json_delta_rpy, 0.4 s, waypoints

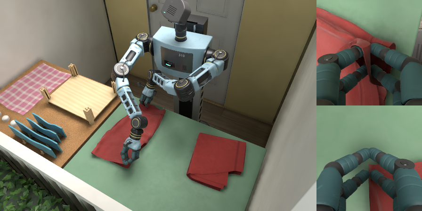R 685 -42 78, 67 -6 -74, -9 -100 0, 0, tips 19 -4 131, 19 5 132, -19 8 130, -19 -8 130. L 257 -168 44, 34 -22 -91, -94 1 -35, 0, tips 19 7 128, 19 -7 129, -19 -6 129, -19 7 129. Base. Camera 1221 473 1282, -59 -33 -74, -43 90 -6

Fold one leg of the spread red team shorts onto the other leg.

{"right": {"position": {"x": 1.5, "y": -4.8, "z": -21.7}, "thumb": {"thumb_x": 0.0, "thumb_y": 23.7, "thumb_z": -15.8}, "index": {"index_x": 0.0, "index_y": -37.6, "index_z": -28.8}, "middle": {"middle_x": 0.0, "middle_y": -31.9, "middle_z": -22.0}, "ring": {"ring_x": 0.0, "ring_y": 31.7, "ring_z": -21.9}}, "left": {"position": {"x": 0.0, "y": 0.0, "z": 0.1}, "rotation": {"roll": 0.0, "pitch": 0.0, "yaw": -0.1}, "thumb": {"thumb_x": -0.6, "thumb_y": -17.0, "thumb_z": -9.3}, "index": {"index_x": 0.0, "index_y": 28.0, "index_z": -19.0}, "middle": {"middle_x": 0.0, "middle_y": 27.0, "middle_z": -18.8}, "ring": {"ring_x": 0.0, "ring_y": -27.8, "ring_z": -18.6}}, "base": {"forward": 0.0, "left": 0.1, "turn_left": 0.0}}
